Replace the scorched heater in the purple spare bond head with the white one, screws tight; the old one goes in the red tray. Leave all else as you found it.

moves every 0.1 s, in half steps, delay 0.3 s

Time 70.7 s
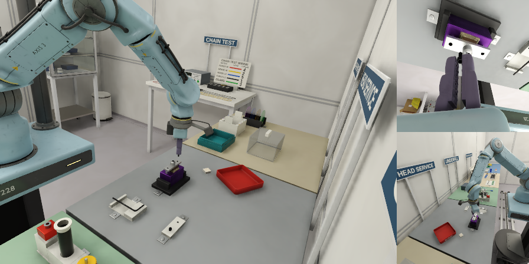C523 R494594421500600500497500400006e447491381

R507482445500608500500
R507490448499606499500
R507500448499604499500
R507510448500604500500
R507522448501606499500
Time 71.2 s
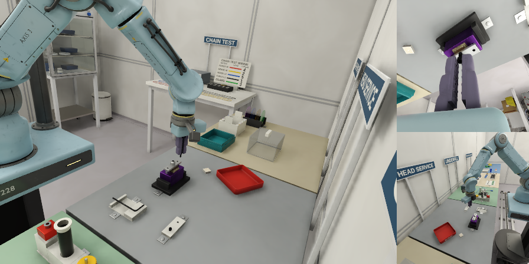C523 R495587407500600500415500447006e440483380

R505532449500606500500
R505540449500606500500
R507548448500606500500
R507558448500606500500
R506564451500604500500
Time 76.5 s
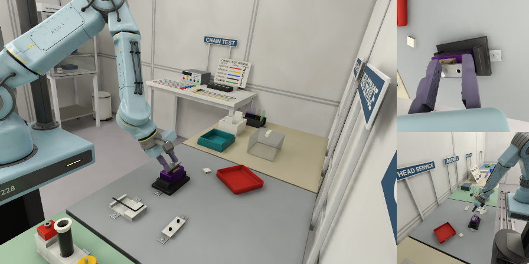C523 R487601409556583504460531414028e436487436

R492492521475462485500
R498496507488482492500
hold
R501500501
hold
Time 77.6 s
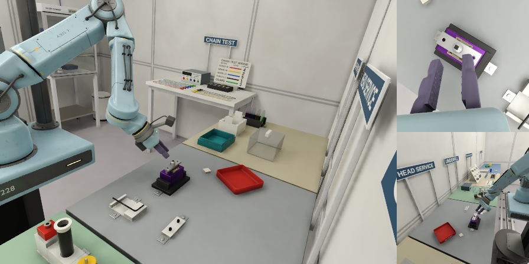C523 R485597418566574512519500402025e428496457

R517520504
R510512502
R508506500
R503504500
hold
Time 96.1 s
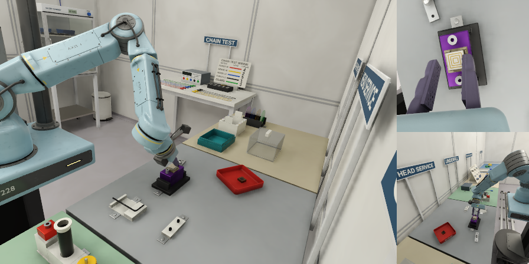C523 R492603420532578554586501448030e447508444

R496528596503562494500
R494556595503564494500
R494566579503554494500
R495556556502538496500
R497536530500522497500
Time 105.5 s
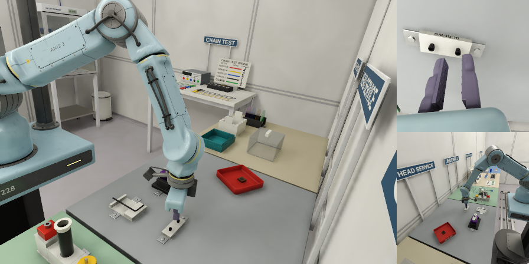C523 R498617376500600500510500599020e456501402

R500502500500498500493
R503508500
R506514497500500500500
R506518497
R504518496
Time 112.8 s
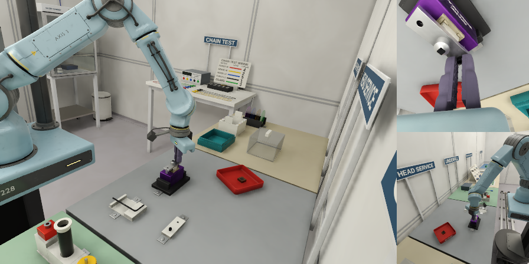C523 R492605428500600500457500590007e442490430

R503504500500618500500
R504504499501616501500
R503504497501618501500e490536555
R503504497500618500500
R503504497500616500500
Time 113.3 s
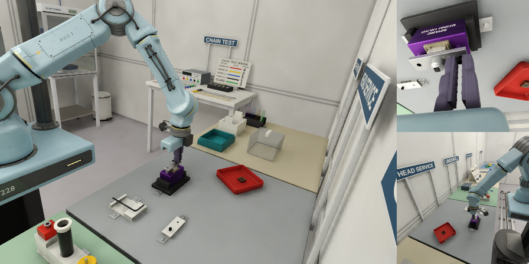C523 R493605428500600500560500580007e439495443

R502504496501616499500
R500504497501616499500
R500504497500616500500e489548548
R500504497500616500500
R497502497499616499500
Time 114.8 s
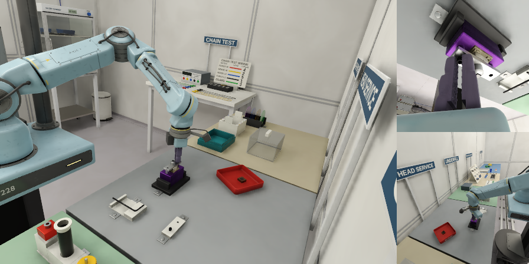C523 R493606426500600500532500405007e433518468

hold
R500498500
R500492500
R500484497500498500500
R500476492500490500500
R501470480500478500507
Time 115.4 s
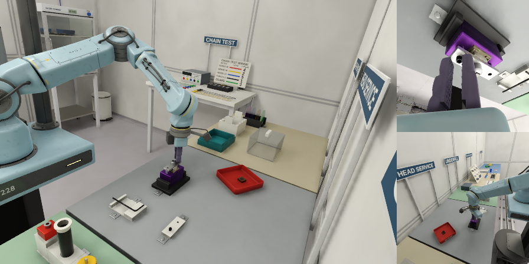C523 R493605426500600500532500405013e433517468

R500472459500450500500e513460464
R501476439500422500500
R502482428500406500500
R502486425500402500500
R502494425499398501500
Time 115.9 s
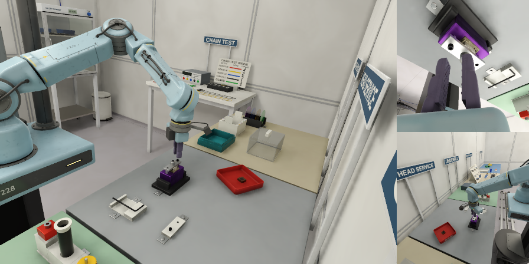C523 R493599422500600500550500413020e434511463

R501502424499396501500
R499512422499396501500e530472408
R501522421500394500500e531482407
R501534421500394500500
R502544419499394501500
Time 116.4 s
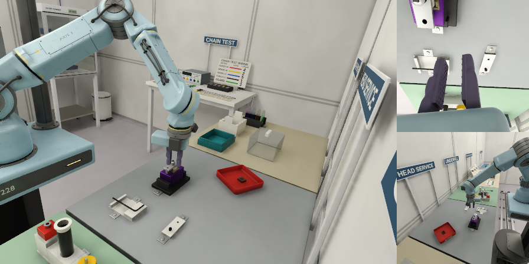C523 R494596404500600500598500478020e441496441

R501552421499394501500
R502560422500394500500
R500556432500408500500
R499548449500432500500
R500534470499460499500
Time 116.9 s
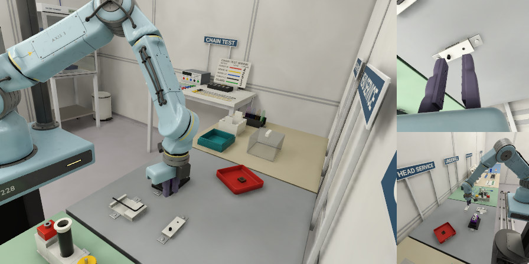C523 R494606380500600500565500576020e450495413

R499520487499484499500
R499510499500496500500
hold
hold
hold
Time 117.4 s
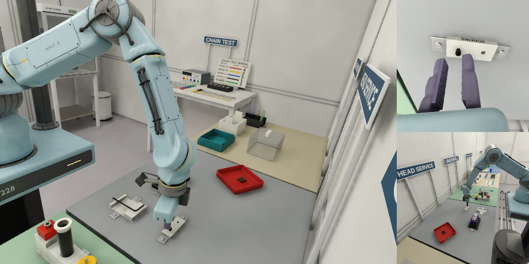C523 R494617369500600500517500599020e455500396

hold
R503506500500500500493
R506512497
R504516496
R504516496
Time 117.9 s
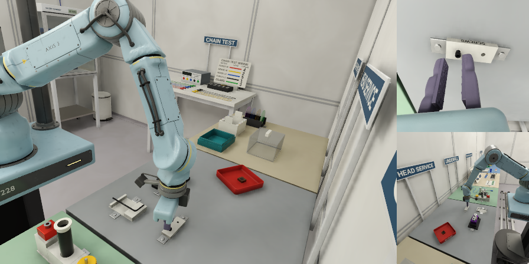C523 R494618369500600500516500599020e455500396

R503512497
R501508499e505508506
R500504500
hold
R499502499
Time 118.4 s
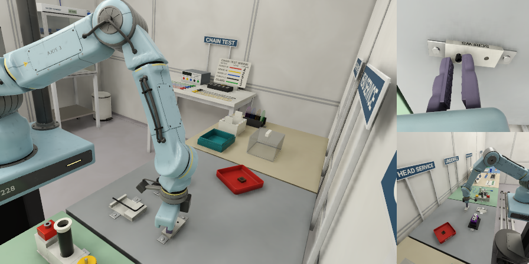C523 R495621368500600500516500599013e457503394

R499500499500500500487
R500500500
hold
hold
hold
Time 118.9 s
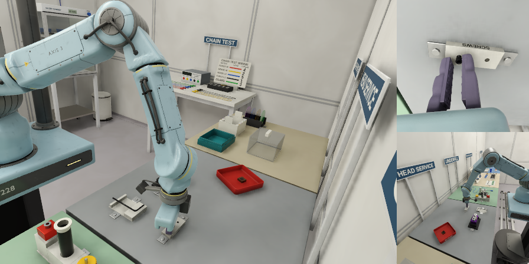C523 R495622368500600500516500599010e457504395

hold
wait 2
R500494503
R500486503
R498474507500490500500
R498466515500476500500
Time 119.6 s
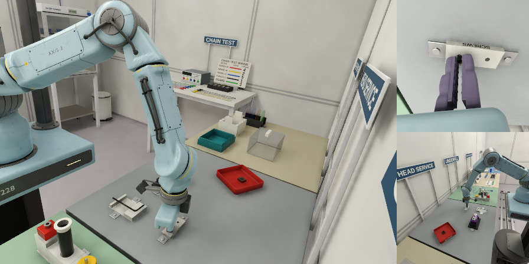C523 R495622368500600500516500599006e457504395

R494460529500448500500
R492456542500422500500
R489452553500404500500
R488452557500398500500
R488456557500396500500
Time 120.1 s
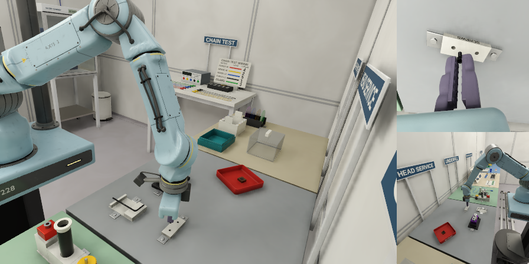C523 R494615371500600500496500600006e454497396

R489460559500394500500e467462506
R489466559500394500500
R487472560499394501500
R487478560500394500500
R487484560501396501500
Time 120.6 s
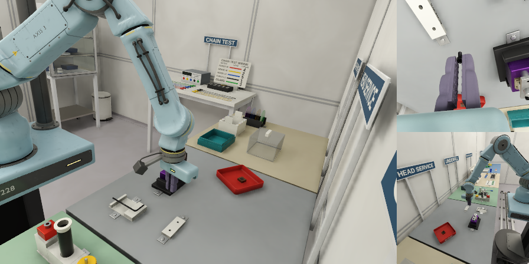C523 R491603386500600500416500555006e444485397

R488490557501394501500
R489494559500394500500
R489500556500400500500e500500503
R489502550500410500500
R491508538500432500500
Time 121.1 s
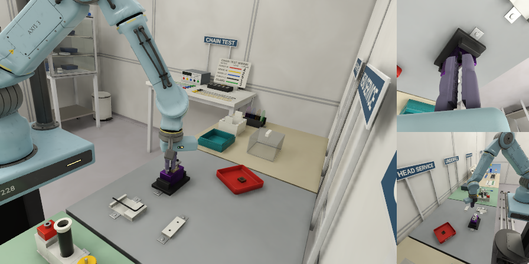C523 R488597402500600500409500459006e440480395

R496510522500458500500
R499512511501480501500
R500510503
R499508499
hold
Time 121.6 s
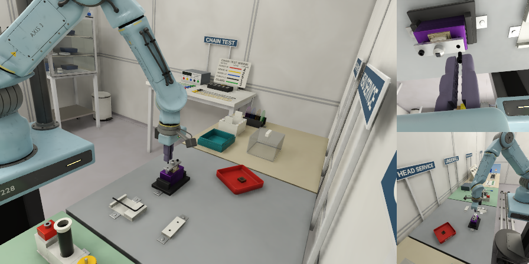C523 R485598414500600500458500409006e440481396

R500500500
hold
hold
R500504500
R499510501
R499514501
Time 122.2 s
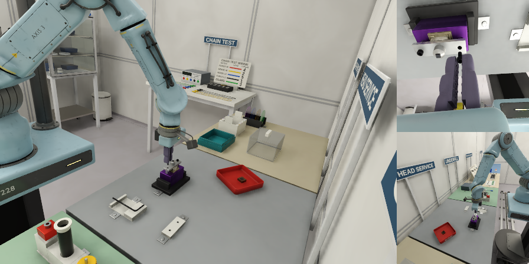C523 R485600414500600500461500408006e441482395

R500516503499500499500
R501514501
R500510500
R499506499
R499506499
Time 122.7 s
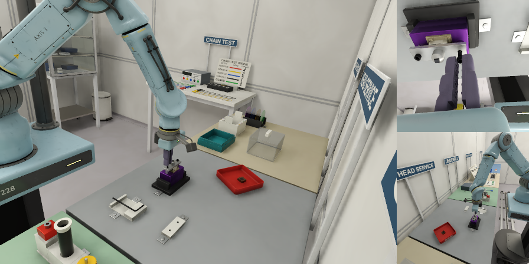C523 R485603415500600500461500408006e443484396

R500506500
R500504500
R500504500
R500504500
hold
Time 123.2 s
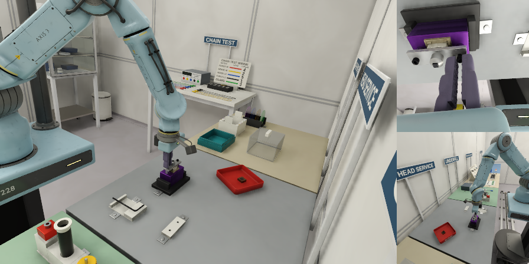C523 R485605415500600500461500408006e444485397

hold
R500504500500524500500
R499504501500550500500
R499504501500580500500
R497504503501604501500e495498542
R497504503500614500500
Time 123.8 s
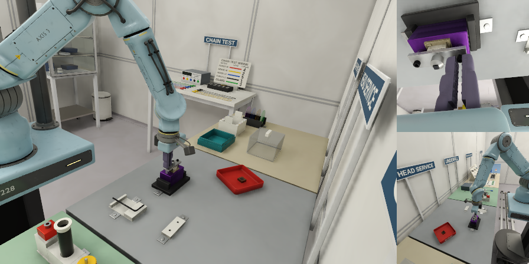C523 R485605415501600500450500413006e444485398

R498504504500616500500
R498504504500618500500
R500504503500618500500
R500504503500616500500
R501504504501616501500e496508552
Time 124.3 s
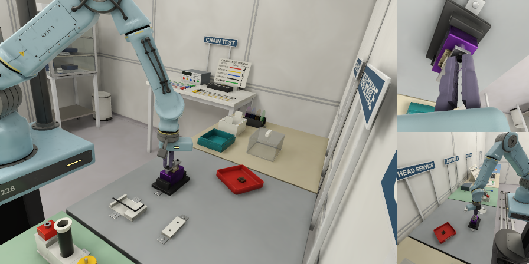C523 R485605416500600500400500493006e442484408

R501504504501616501500
R503504503500616500500
R503504503500618500500
R504504502500616500500
R503504500501618501500e495522556
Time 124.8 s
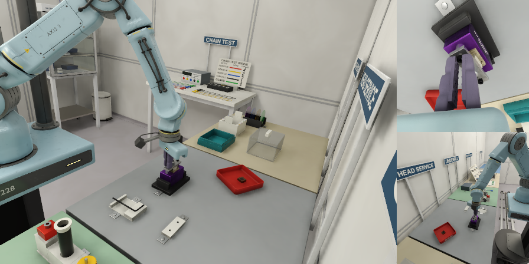C523 R485605416500600500437500578006e441485420

R503504500501618501500
R503504500500616500500
R503504500500616500500
R503504497500616500500
R503504497501616499500e496536555
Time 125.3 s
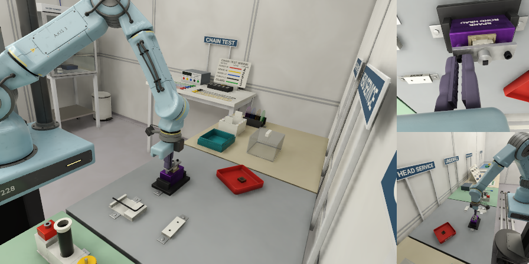C523 R486605416500600500540500592006e439490434

R501504499501616499500
R500504497500618500500
R500504497500618500500
R500504497501618499500
R500504497501618499500e495550548
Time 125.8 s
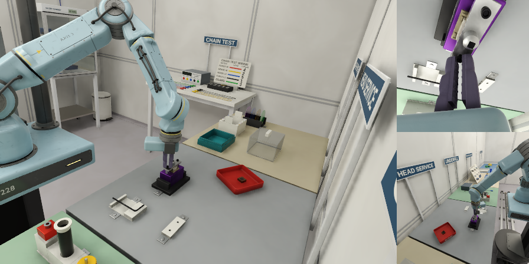C523 R486605415500600500600500498006e437498448

R499504499500614500500
R499504499499596499500
R499502499499572499500
R500500500500540500500
R501496499500516500500
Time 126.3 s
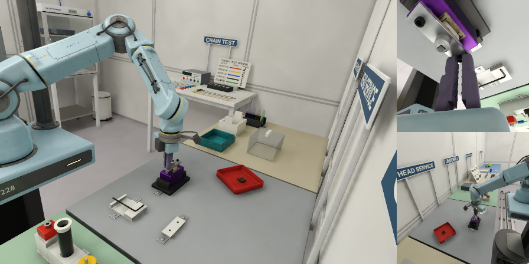C523 R486605414499600500548501412006e436509460

R501494499
hold
hold
R501494499499500499510
R501494499499500499506
R500496500
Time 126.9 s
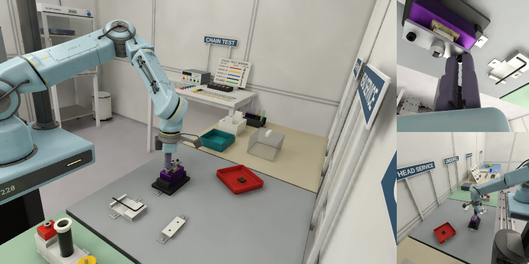C523 R486605414499600500524500403006e435513463

hold
R500498500500486500500
R504492499501460501500
R504490499501430501500
R506488500500406500500e502456466
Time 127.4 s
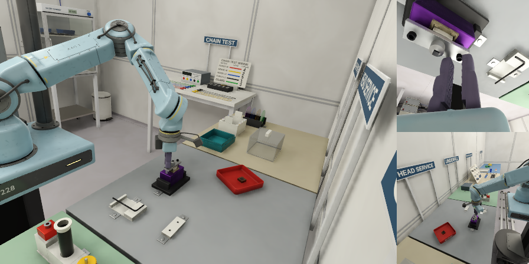C523 R486604414500600499525499403012e435513464

R504490504500392500500e499456463
R504494504500388500500e502456458
R501498504500386500500
R501500504500388500500
R500500506500388500500
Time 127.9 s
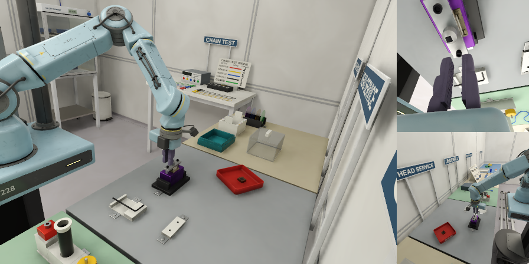C523 R487602415500600500586500449012e435503456

R500500506500386500500
R497500506499386501500e503472456
R497500506499388501500
R496500504500388500500
R494500503500388500500
